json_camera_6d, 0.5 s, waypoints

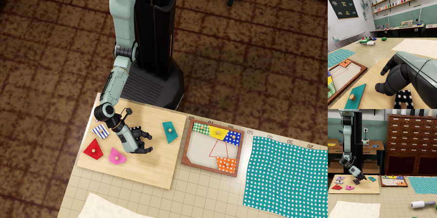R -69 159 1338, 71 14 69, 7 96 -27, 17, tips 20 31 149, 20 82 151, 8 52 89, -13 48 79. Camera 1411, 1 -27 -96
{"arm": {"position": [-0.069, 0.159, 1.338], "rotation": [0.703, -0.236, -0.671, 0.069, 0.962, -0.266], "gripper": 0.017, "thumb": [0.020, 0.031, 0.149], "index": [0.020, 0.082, 0.151], "middle": [0.008, 0.052, 0.089], "ring": [-0.013, 0.048, 0.079]}}

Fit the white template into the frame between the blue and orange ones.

{"arm": {"position": [-0.252, 0.113, 1.351], "rotation": [0.707, -0.078, -0.703, -0.153, 0.954, -0.259], "gripper": 0.017, "thumb": [0.020, 0.031, 0.149], "index": [0.020, 0.082, 0.150], "middle": [0.008, 0.052, 0.089], "ring": [-0.013, 0.048, 0.080]}}
